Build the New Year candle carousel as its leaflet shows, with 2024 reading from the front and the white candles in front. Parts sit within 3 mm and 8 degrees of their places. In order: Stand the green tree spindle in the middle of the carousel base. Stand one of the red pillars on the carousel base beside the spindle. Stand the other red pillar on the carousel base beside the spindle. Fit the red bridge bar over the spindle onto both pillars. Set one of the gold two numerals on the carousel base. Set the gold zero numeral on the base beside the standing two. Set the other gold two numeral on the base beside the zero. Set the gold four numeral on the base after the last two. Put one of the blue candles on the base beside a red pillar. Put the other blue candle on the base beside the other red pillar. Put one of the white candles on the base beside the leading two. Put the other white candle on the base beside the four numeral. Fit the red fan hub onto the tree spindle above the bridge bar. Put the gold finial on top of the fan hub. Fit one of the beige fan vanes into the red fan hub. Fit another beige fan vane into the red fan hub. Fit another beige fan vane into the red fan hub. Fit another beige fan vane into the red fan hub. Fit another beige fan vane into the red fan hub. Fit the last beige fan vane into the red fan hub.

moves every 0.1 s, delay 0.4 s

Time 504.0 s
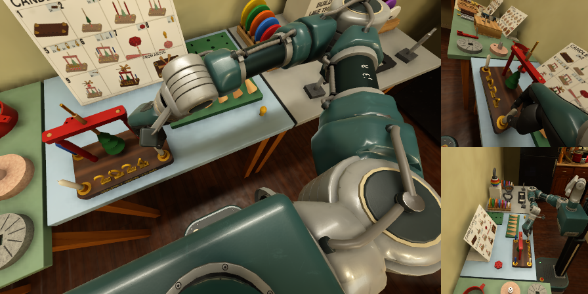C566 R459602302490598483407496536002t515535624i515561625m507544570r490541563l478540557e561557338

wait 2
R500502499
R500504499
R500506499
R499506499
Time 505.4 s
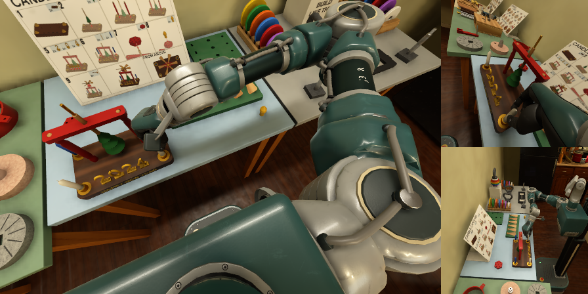C566 R459606302490598483407496536003t515535624i515561626m507544570r490541563l478540557e561559337

Rt500497500i499503500
Rt500497500m500500502r500500502l500500501
Ri500501500
Rm500500502l500500502
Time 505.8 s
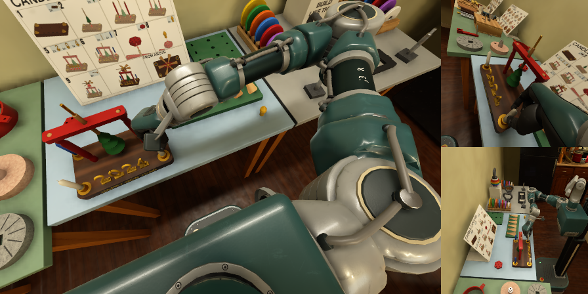C566 R459606302490598483407496536007t515532625i515563626m507544570r490541563l478540557e561559337

Rm500500502r500499502
hold
Rl501499501
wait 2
R500492499
R499482499t500497500i500502500
R497467499t500492500i500507500
R493456501501500499500t500487500i499513500
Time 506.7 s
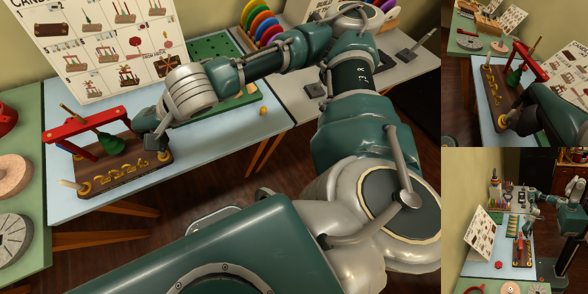C566 R459606302490598483407496536009t515530624i515564626m507544574r491540566l479539560e561559337

R480449506502498499500t500484500i499516500
R465447511502497498500t500483500i500517500e467463505
R451447516503496498500
R443451518504495498500
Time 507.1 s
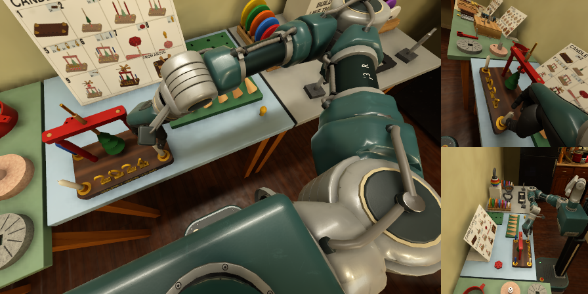C566 R458596302490598483407496536017t515525625i515569626m507544574r491540566l479539560e560552338

R440467519504494498500
R440486520504494499500
R440514521504495499500
R440538520504495499500e450519495
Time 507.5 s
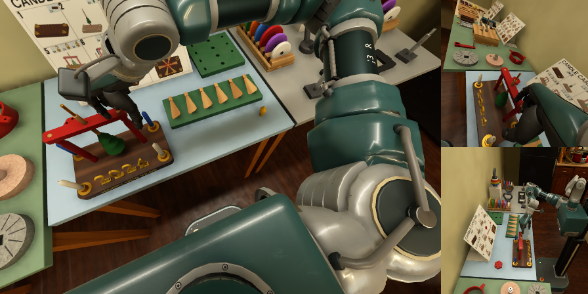C566 R443575308493599486405497532044t515507625i515588626m507544574r491540566l479539560e542538340

R440552520504495499500e450525492
R440555520505495499500
R441556520505495500500
R442557519505495500500
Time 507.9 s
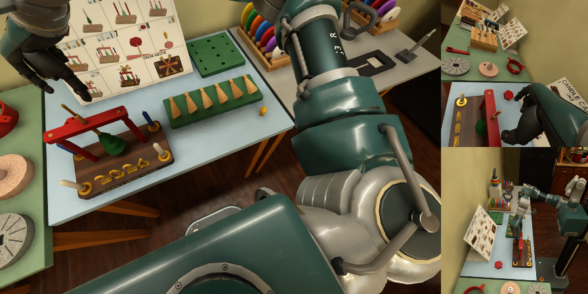C566 R416575318497600491403499522046t515505625i515588626m507544574r491540566l479539560e519539338

R450556517504496500500
R460553513504497500500
R477542509
R491528504e488513490
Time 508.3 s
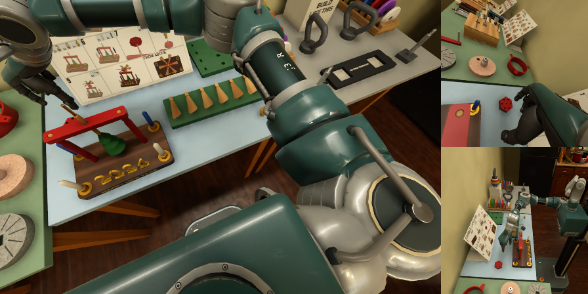C566 R392597327500600497401500515046t515505625i515588626m507544574r491540566l479539560e498552330

R499514502e498505497
hold
hold
hold
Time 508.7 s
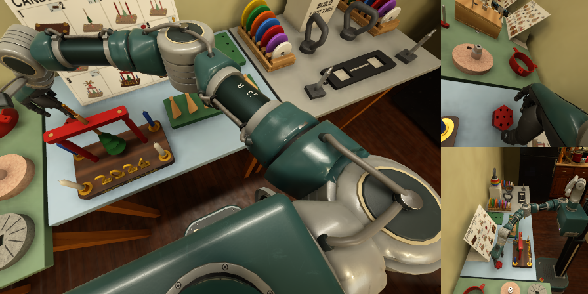C566 R381614331501600500401501512046t515505625i515588626m507544574r491540566l479539560e486561322

hold
hold
R501500499
R502500499
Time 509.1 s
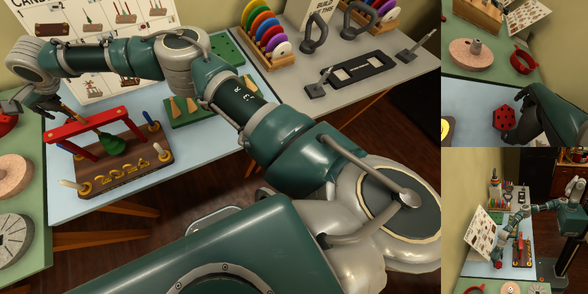C566 R380615332500600500401500512046t515505625i515588626m507544574r491540566l479539560e486561322

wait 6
R501503500
R501508500500501500500
R501516500500502500500
R501520499t500502500i500499500
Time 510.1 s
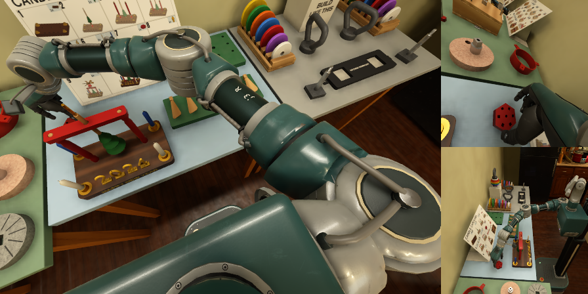C566 R381615332500600500401500512046t515505625i515588626m507544574r491540566l479539560e486561322

R501519499t500504500i500497500
R500512499
R501506499t500503500i500497500
Rt500503500i500498500r500500499
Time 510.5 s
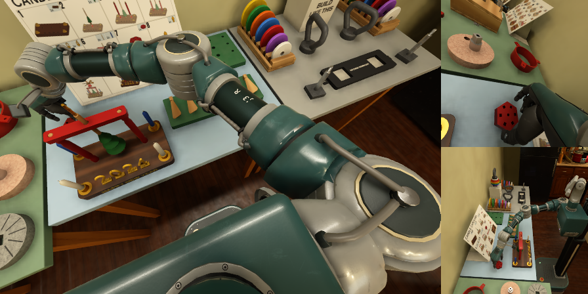C566 R381621332500600500401500514045t515506625i515588626m507544574r491540566l479539560e486565322

Rt500501500i500499500r499500500
Rt500502500i500498500
Rt500504500i500495500m500500498r500501498l500500498
Rt500503500i500497500m499500500r500501500l500500501
